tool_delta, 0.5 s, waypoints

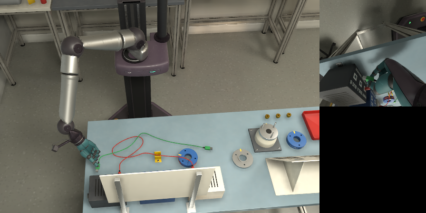R -286 1404 686, 69 28 -67, -2 93 36, 0, tips 17 36 123, 16 58 125, 6 45 63, -10 43 56, -22 42 51. Base. Camera 1471, 0 81 59, 100 -1 0

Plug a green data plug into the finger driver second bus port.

R512504515500501500499t500508498i502490497m500500501r500500500l500500500 B500500500
